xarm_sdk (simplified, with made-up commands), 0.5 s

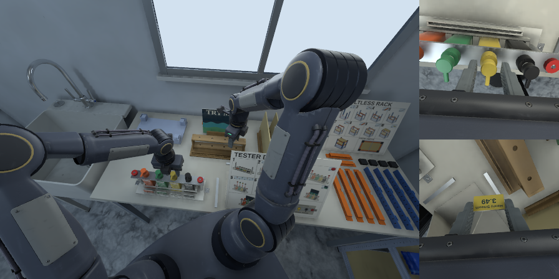R 400 -323 208, -1 0 -100, 49 -87 -1, 47. L 390 -19 161, 0 0 -100, -51 -86 0, 36. Base. Head -25 52. Camera 41 -33 798, 56 -26 -79, -42 -91 0
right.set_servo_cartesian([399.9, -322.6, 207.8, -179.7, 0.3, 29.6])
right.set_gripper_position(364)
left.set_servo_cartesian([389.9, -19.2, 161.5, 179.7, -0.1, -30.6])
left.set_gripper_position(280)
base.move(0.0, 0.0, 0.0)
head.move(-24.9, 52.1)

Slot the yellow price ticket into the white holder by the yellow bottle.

right.set_servo_cartesian([395.2, -305.9, 207.7, -179.5, 1.2, 34.2])
right.set_gripper_position(321)
left.set_servo_cartesian([386.5, 9.9, 185.6, 179.7, -0.1, -30.5])
head.move(-24.8, 52.1)
